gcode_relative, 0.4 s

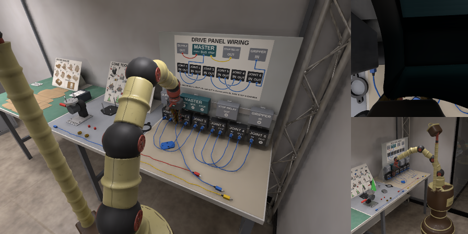R 666 339 82, 19 5 -98, 25 -97 0, 13. Base. Camera -60 -323 736, 62 58 -54, 67 -74 -3

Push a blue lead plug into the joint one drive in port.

G91 G1 X-0.9 Y-0.7 Z0.6 A0.0 B0.2 C0.2 S23.8
